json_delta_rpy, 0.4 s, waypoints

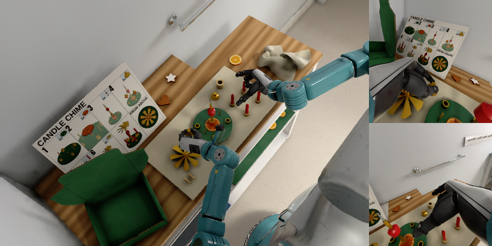R 524 -164 1043, 56 53 -64, 69 -73 0, 72, tips 15 -12 123, 15 106 124, 6 44 74. L 575 47 947, 65 -47 -59, -59 -81 0, 1, tips 15 -34 124, 16 -57 125, 7 -44 64. Base. Camera 117 328 2027, 40 -24 -88, -69 -72 -12

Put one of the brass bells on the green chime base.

{"right": {"position": {"x": 0.0, "y": 0.0, "z": -0.1}, "thumb": {"thumb_x": 0.1, "thumb_y": -0.3, "thumb_z": 0.2}, "index": {"index_x": 0.3, "index_y": -0.3, "index_z": 0.8}, "middle": {"middle_x": 0.0, "middle_y": 0.0, "middle_z": -0.1}}, "left": {"position": {"x": -26.1, "y": -44.1, "z": 12.4}, "rotation": {"roll": 0.1, "pitch": -0.1, "yaw": -16.7}, "grip": 0.00, "thumb": {"thumb_x": 0.9, "thumb_y": -9.0, "thumb_z": -2.6}, "index": {"index_x": 0.9, "index_y": 8.3, "index_z": -2.7}, "middle": {"middle_x": -0.1, "middle_y": 0.0, "middle_z": -0.2}}}
